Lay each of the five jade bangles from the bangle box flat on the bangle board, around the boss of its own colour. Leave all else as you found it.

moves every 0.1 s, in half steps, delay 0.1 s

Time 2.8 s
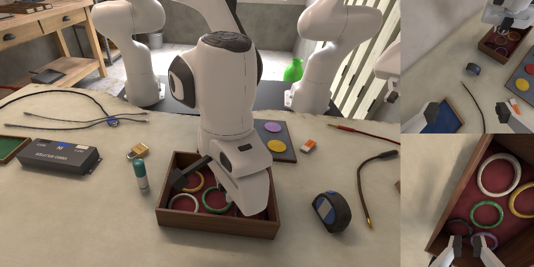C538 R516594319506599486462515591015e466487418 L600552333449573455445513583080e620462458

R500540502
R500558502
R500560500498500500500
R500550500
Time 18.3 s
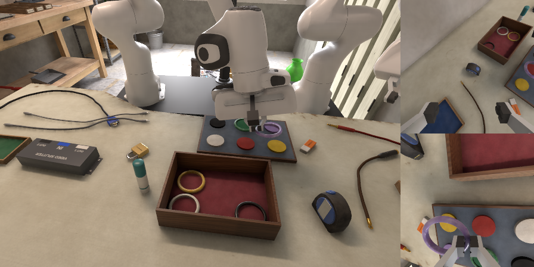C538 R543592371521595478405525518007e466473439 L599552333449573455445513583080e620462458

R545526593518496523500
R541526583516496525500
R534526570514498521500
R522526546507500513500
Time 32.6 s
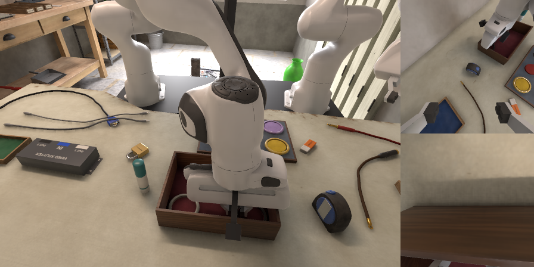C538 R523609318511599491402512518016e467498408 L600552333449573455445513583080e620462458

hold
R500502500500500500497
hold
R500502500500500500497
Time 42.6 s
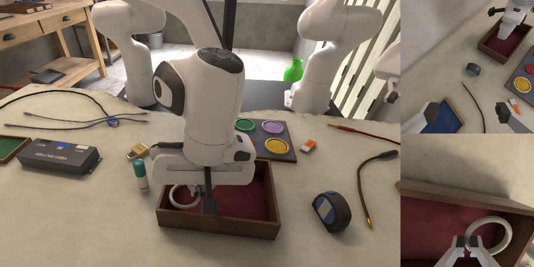C538 R503598325491599490401490492007e460485417 L600552333449573455445513583080e620462458

R530468570480498472500
R530476574482498471500
R533482584488498477500
R536484595495498484500
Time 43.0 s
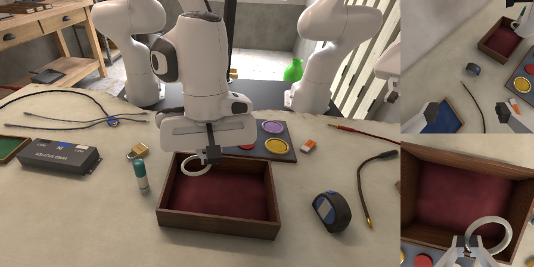C538 R509590340510597476401508491007e456474431 L600552333449573455445513583080e620462458

R536492601504498494500
R536500601510500503500
R536514597517500515500
R531528590522500522500
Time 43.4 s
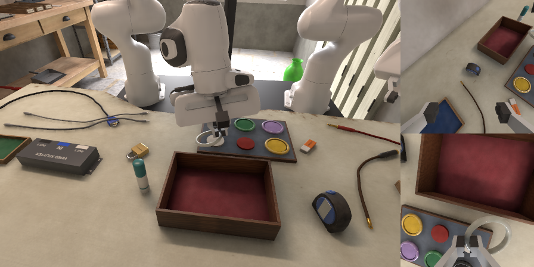C538 R517588361516596476401514491007e455468442 L599552333449573455445513583080e620462458

R521546569522500524500
R514558547520502521500
R508550523511500513500
R503532510
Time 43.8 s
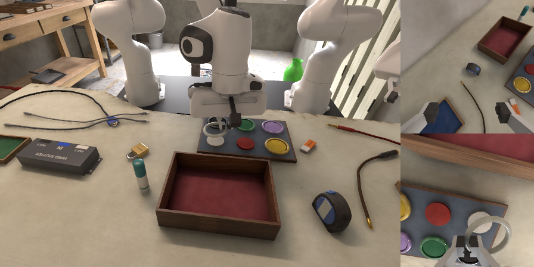C538 R522597376500600491400499493007e460470441 L599552333449573455445513583080e620462458

R500516502502500500500
R500510500
hold
hold
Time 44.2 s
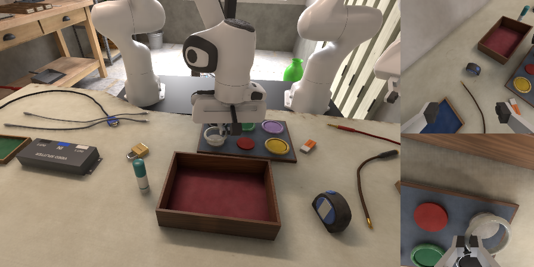C538 R523602377498600493400497493007e462472438 L600552333449573455445513583080e620462458

R500500500
hold
R500502500
R500510500
R500518500
R500522500500500502500
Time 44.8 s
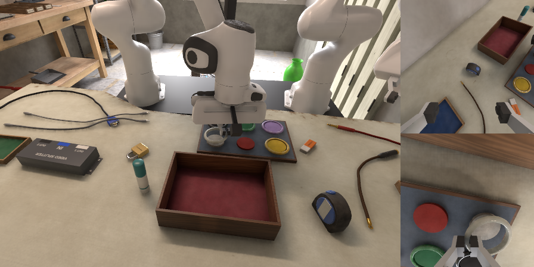C538 R523603377498600493400497492007e462472437 L599552333449573455445513583080e620462458

R500518500
R502510500
R500504500500500500506
R500502500
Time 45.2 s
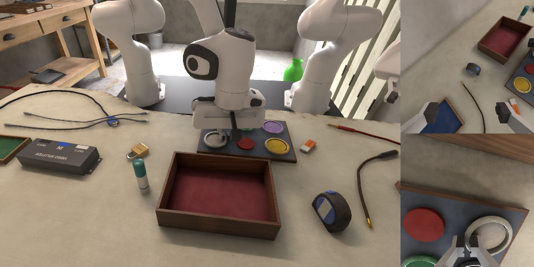C538 R523606377497600493400496492007e464474435 L599552333449573455445513583080e620462458

hold
hold
hold
hold
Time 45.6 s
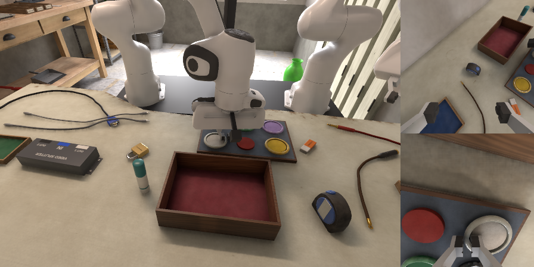C538 R523607377497600493400496492013e464474435 L600552333449573455445513583080e620462458

hold
hold
R500484500
R496466500500500498500
R478442506495500492500
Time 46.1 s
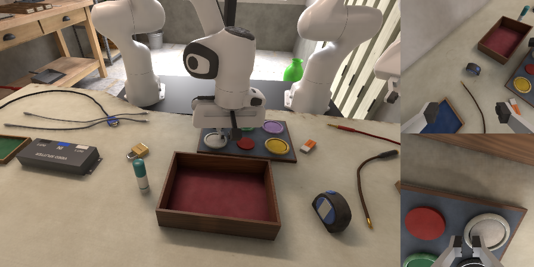C538 R523604377497600493400497492013e463474435 L599552333449573455445513583080e620462458

R457426511491498489540
R443416515487498485540
R439418517485498483540
R439424517487500485540
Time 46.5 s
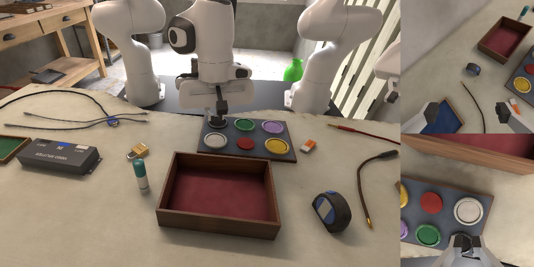C538 R513588380507599485401506491013e454465452 L600552333449573455445513583080e620462458

R443434515489500487540
R457456511493500492540
R471480508498500498527
R484494503
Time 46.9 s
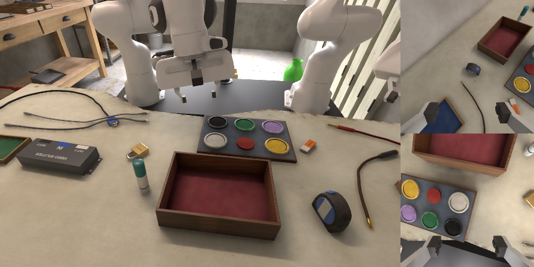C538 R502576383516596477402514490080e445462473 L599552333449573455445513583080e620462458

R490498501
hold
R498500500500500500500
R500500500
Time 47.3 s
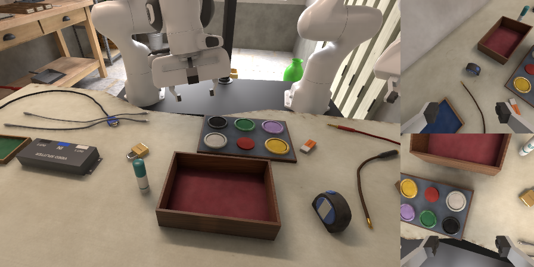C538 R500575383516596477401514490080e443462475 L599552333449573455445513583080e620462458

hold
hold
hold
hold
